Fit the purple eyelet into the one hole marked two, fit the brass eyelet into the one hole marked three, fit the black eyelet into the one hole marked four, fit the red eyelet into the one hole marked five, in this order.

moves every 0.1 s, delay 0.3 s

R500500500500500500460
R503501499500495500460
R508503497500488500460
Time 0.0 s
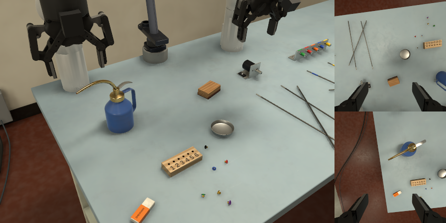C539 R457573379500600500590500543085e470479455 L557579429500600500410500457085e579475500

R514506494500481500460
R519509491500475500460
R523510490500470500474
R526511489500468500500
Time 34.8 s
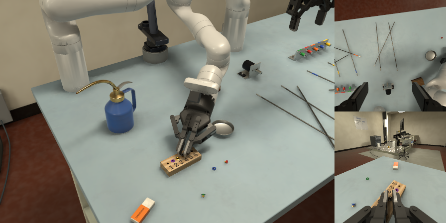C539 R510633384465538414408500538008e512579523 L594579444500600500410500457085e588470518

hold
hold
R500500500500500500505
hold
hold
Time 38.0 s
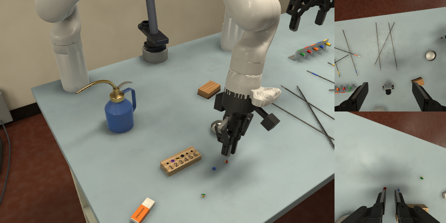C539 R538629380492598480433480428019e502508447 L594579444500600500410500457085e588470518

R501508501508489498500
R500506500506492498500
R500504500504495499500
R500503500502497499500
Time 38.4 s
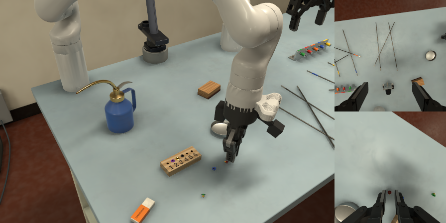C539 R540633380498600495453495412019e497510433 L594579444500600500410500457085e588470518

hold
hold
hold
hold
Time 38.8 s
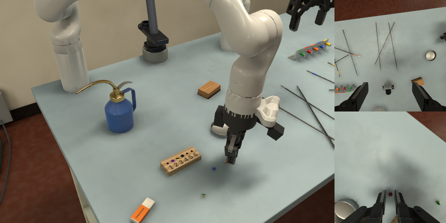C539 R540635380500600500460500408019e495511428 L594579444500600500410500457085e588470518

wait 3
R499504500
R499507500
R499509501501501501500
R500506500
R500504500500500500500
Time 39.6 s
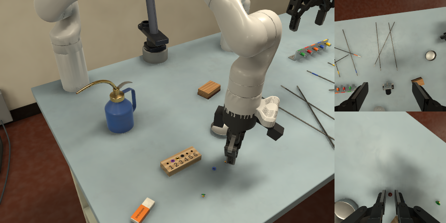C539 R540635380500600500460500408019e495511427 L594579444500600500410500457085e588470518

R500503500
hold
R500501500
R500500500500500500490
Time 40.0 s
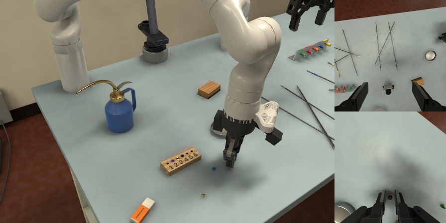C539 R540638380499600500459500409019e496513427 L594579444500600500410500457085e588470518

hold
R500500500
hold
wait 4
R500500500500500500497
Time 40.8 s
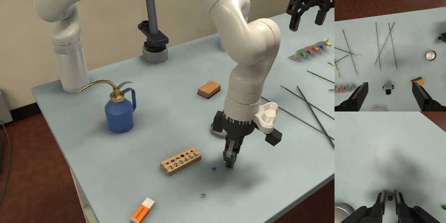C539 R540639380500600500459500409019e496513427 L594579444500600500410500457085e588470518

hold
hold
hold
R499494500501497499500
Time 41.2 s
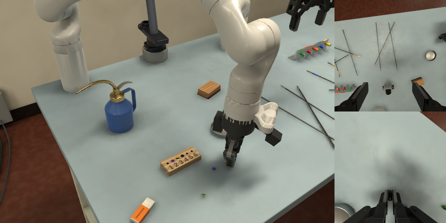C539 R540639380500600500459500409009e496513427 L594579444500600500410500457085e588470518

R497489501502494497500
R495487500504490495500
R494491502507486493500
R492492501508484491500
R492491502508484490500
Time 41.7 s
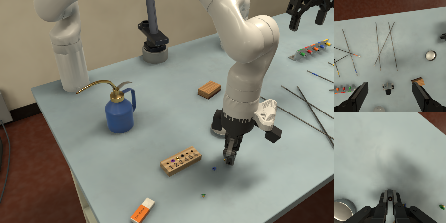C539 R540637380501600501462502407008e494511425 L594579444500600500410500457085e588470518

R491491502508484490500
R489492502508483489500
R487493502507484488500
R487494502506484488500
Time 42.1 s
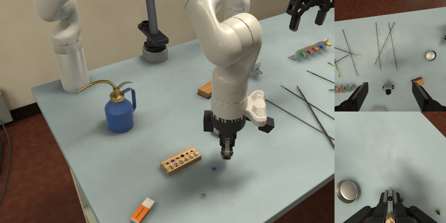C539 R537633381511599512484514402008e482507415 L594579444500600500410500457085e588470518

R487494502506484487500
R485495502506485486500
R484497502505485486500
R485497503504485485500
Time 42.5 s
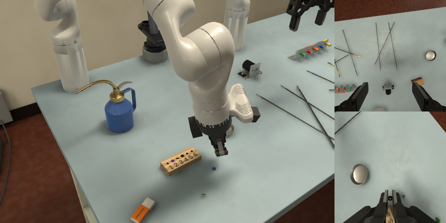C539 R531629382523593527516524404008e469506404 L594579444500600500410500457085e588470518

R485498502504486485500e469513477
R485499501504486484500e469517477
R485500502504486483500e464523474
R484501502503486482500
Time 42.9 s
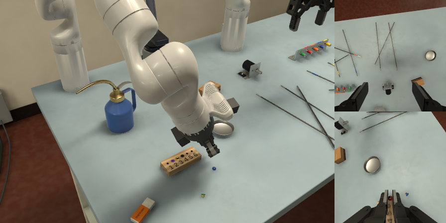C539 R525627383535585540543524413008e454509393 L594579444500600500410500457085e588470518

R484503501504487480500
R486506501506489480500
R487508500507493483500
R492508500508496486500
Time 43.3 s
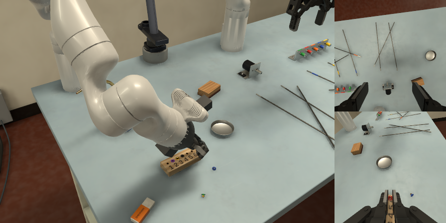C539 R518627384545572553566513426008e439518383 L594579444500600500410500457085e588470518

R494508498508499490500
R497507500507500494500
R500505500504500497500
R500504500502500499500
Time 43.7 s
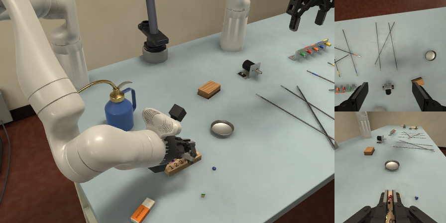C539 R513629384555554564576500435008e426535373 L594579444500600500410500457085e588470518

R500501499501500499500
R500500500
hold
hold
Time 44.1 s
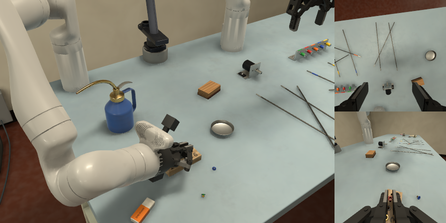C539 R512632384558545568576500435008e423543370 L594579444500600500410500457085e588470518

hold
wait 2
R502494500498500502500
R504489500495500504500
R508488499491500507500
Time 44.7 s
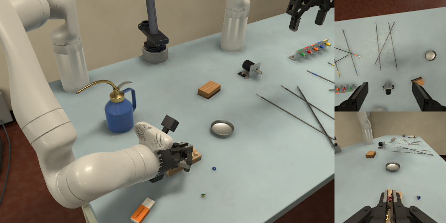C539 R512632384558545568576500435008e423544370 L594579444500600500410500457085e588470518

R510493499489500511500
R514494499486500512500
R516496499485500512500
R518499499485500513500
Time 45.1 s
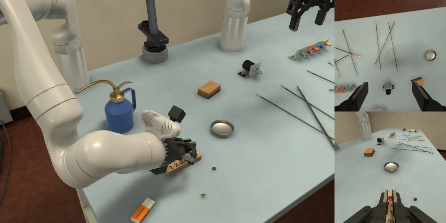C539 R514628384554556563576500435008e426535373 L594579444500600500410500457085e588470518

R519501499485500513500
R519503499485500513500
R520505498485500513500
R520508498485499512500
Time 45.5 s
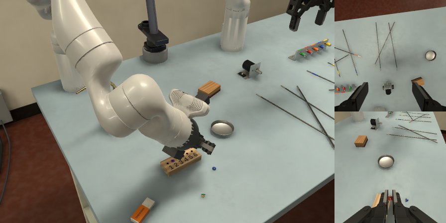C539 R522627383541577549576500435008e440518383 L594579444500600500410500457085e588470518

R519510498484500512500
R516512499484500513500
R515513501485500513500
R511514499486500511500
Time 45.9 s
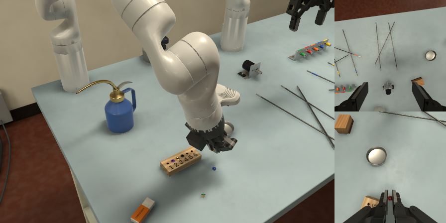C539 R530630382525592530576500436008e458510395 L594579444500600500410500457085e588470518

R507513500488500510500
R504512500490500508500
R502509500493500506500
R500506500496500504500
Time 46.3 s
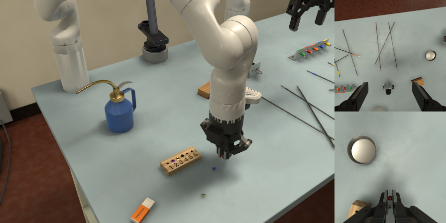C539 R536635382510599512576500435008e476508408 L594579444500600500410500457085e588470518

R500503501497500502500
hold
R500500500500500500510
R499500499
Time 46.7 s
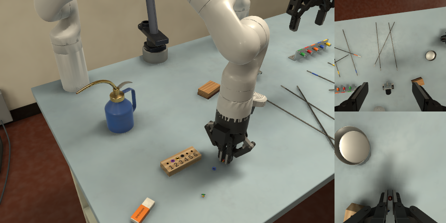C539 R537638382500600501576500435008e485510416 L594579444500600500410500457085e588470518

hold
hold
hold
hold
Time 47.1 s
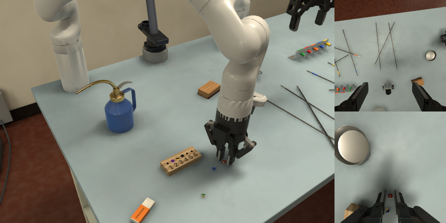C539 R537638382500600500576500435018e486510416 L594579444500600500410500457085e588470518

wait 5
R503500502500502500500
R505500504500504500500
R504500504500503500500
hold
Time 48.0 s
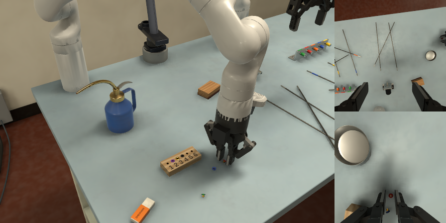C539 R537639382500600500576500435018e486510416 L594579444500600500410500457085e588470518

hold
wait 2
R500499500500500500490
hold
hold
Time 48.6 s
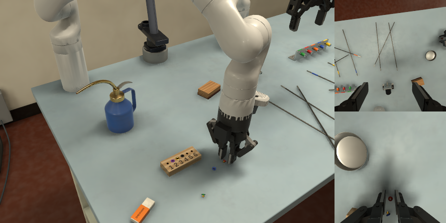C539 R538639384500600500573500432018e487510417 L594579444500600500410500457085e588470518

hold
hold
hold
hold
R500501500500500500497
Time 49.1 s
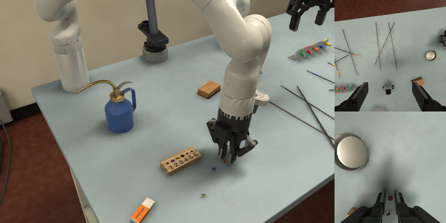C539 R538638384500600500573500432018e487510418 L594579444500600500410500457085e588470518

hold
hold
hold
hold
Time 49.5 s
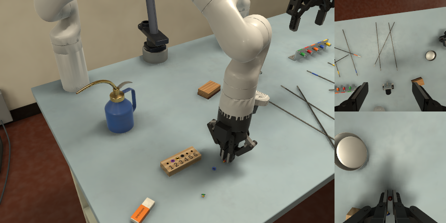C539 R538638384500600500573500432009e487510418 L594579444500600500410500457085e588470518

R498494500502500499500
R496488500504499497500
R493485498507499494500
R491487501512498492500e472495476
R488489500514498491500e467499471
R487489500514497490500
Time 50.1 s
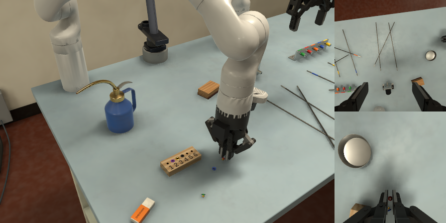C539 R537635384503600504574501433009e484508416 L594579444500600500410500457085e588470518

R484490500514497489500
R482491500515497489500
R481493500515498489500
R482495501514498489500
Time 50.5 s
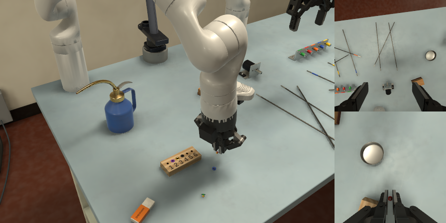C539 R532630384516596524577503436009e470507405 L594579444500600500410500457085e588470518

R482497501514498489500
R482498501515498489500
R482500500514498489500
R483502500514498489500
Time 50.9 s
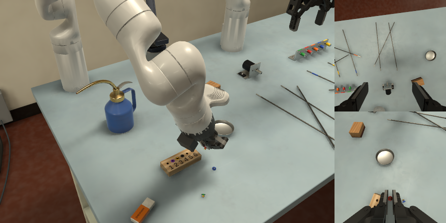C539 R524627384530585544580503440009e453511392 L594579444500600500410500457085e588470518

R486504500514498488500
R487506499514499489500
R490508500513499490500
R493508499512499492500
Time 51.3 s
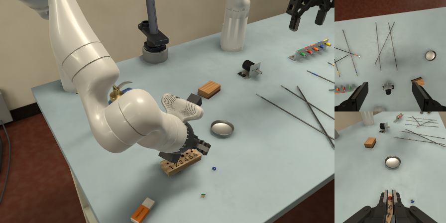C539 R516627384541568560582501443009e439523380 L594579444500600500410500457085e588470518

R496508499509500494500
R499506500506500496500
R499504500504500498500
R500502500503500499500
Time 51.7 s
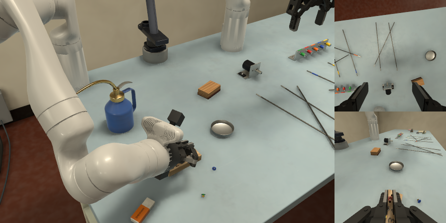C539 R512630384549550572583500444009e431540372 L594579444500600500410500457085e588470518

R500501499
hold
hold
hold
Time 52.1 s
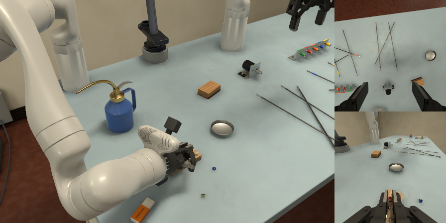C539 R512631384550544574583500444009e429547370 L594579444500600500410500457085e588470518

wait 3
R500502501
R501504501
R501504500
R500503499
R500502500
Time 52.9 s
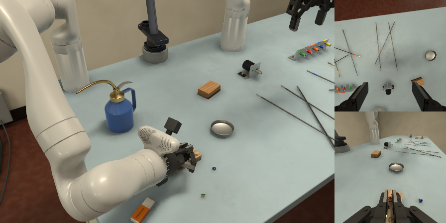C539 R512632384550544574583500444009e430548370 L594579444500600500410500457085e588470518

hold
R500500501
R499501500
hold
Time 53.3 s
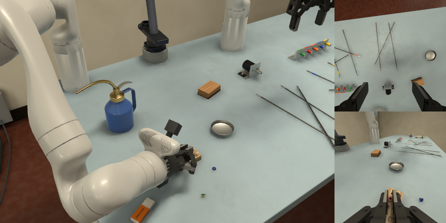C539 R512633384550544574583500444009e430549369 L594579444500600500410500457085e588470518

hold
hold
hold
R501500500500500500505
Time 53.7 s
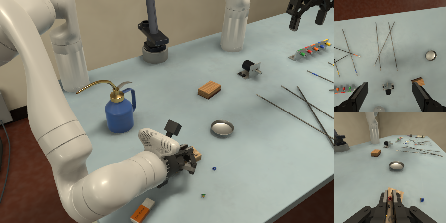C539 R512634384550544574583500444009e430549369 L594579444500600500410500457085e588470518

hold
R500500500
hold
hold
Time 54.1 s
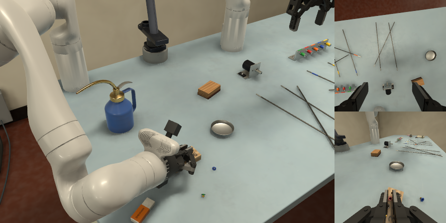C539 R512634384550544574583500444009e430549369 L594579444500600500410500457085e588470518

hold
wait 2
R500494500
R500487499500500500529
R498476496
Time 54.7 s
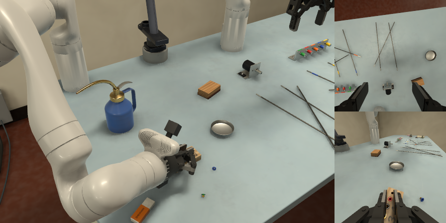C539 R512634384550544574583500444014e430549369 L594579444500600500410500457085e588470518

R495468493500500500540
R492460488500500500540
R490460485500500500540
R489462483500500500528e497483505
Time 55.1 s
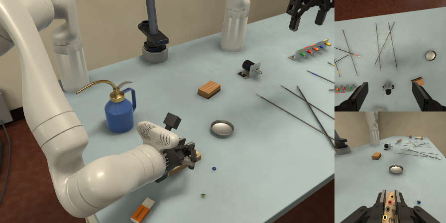C539 R511626383550544574583500444027e429546370 L594579444500600500410500457085e588470518

R489466484
R493477490
R496489494
R499496498
